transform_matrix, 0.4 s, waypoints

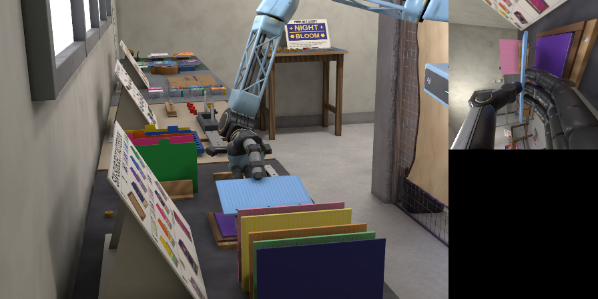R 632 261 100, -25 94 -25, 6 -24 -97, 0, tips 0 -13 175, 30 10 177, 0 10 178, -30 10 177. Camera 561 1594 526, 11 -96 -26, -99 -10 -2
matrix: 0.967 0.057 -0.249 0.632 0.255 -0.241 0.936 0.261 -0.007 -0.969 -0.248 0.100; gripper: 0.000; thumb: 0.000 -0.013 0.175; index: 0.030 0.010 0.177; middle: 0.000 0.010 0.178; ring: -0.030 0.010 0.177

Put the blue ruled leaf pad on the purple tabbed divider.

matrix: 0.967 0.056 -0.249 0.634 0.255 -0.213 0.943 0.259 0.000 -0.976 -0.220 0.098; thumb: 0.000 0.007 0.165; index: 0.030 0.000 0.173; middle: 0.000 -0.001 0.173; ring: -0.030 -0.001 0.173
